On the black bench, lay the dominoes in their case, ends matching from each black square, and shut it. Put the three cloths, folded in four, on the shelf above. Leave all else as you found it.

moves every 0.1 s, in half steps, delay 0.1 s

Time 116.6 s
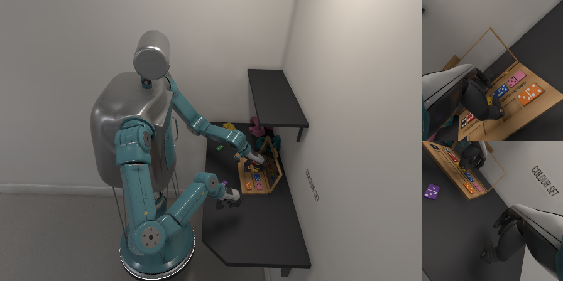C537 R526720423500600500597500523023t516521606i516573608m506544574e458673358 L561726482500600500400500497017t517475607i517431608m507456574e488693535

L478500495500512500500e493506519
L464502492500520500500e488510527
L453502488500528500500
L450502485498530501500
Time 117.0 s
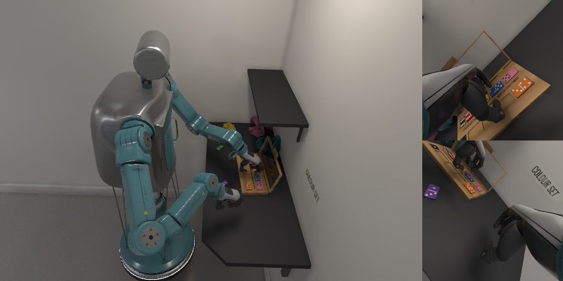C537 R526720423499600500597501523023t516521606i516573608m506544574e458673358 L555726480500600500400500508022t517479607i516427608m507456574e487694538

L450500487498530501500
L450502487500530500500
L450502487500530500500
L448502486501530502500
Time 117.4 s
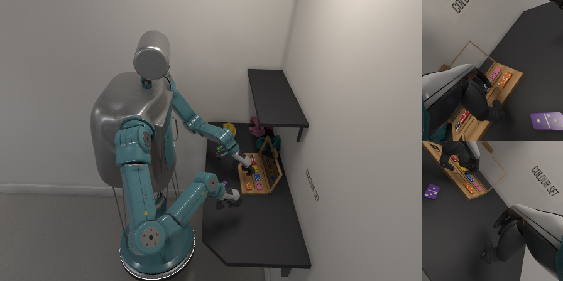C537 R526720423500600500597500523023t516521606i516573608m506544574e458673358 L544726477501600500405501531023t517479607i516427608m507456574e483697544

L450500487498530501500
L450504487498530501500
L450508487500530500500
L452514486500528500500
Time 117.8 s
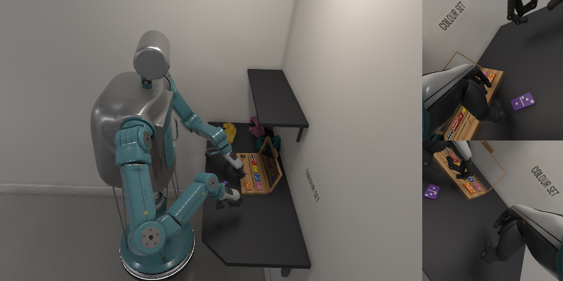C537 R526720423500600500597500523023t516521606i516573608m506544574e458673358 L533727475500600500414500551023t516479607i516427608m507456574e479698549

L455522487501526502500
L465524490501520502500
L474520492498514501500
L488512497498508501500
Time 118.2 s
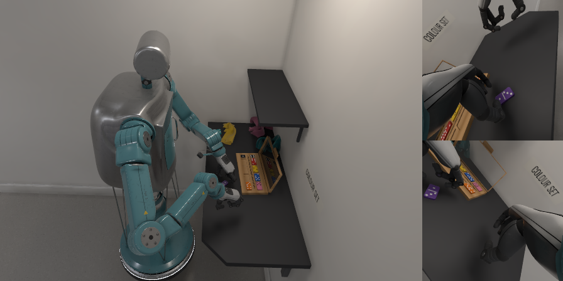C537 R525720423500600500597500523023t516521606i516573608m506544574e458673358 L524731472500600500424500565023t516479607i516427608m507456574e477699552

L496504500
hold
hold
L500504500
L500510500
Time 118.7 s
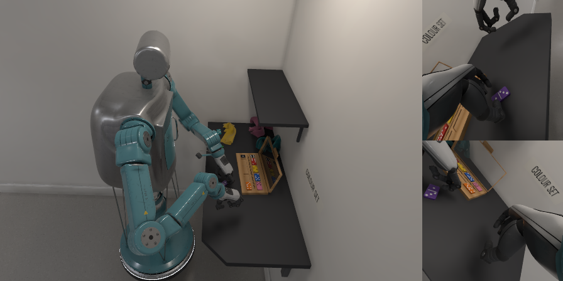C537 R526720423500600500597500523023t516521606i516573608m506544574e458673358 L523732472500600499426500567023t516479607i516427608m507456574e476699553

L500516500502500499500
L500520500
L501520497
L501520497
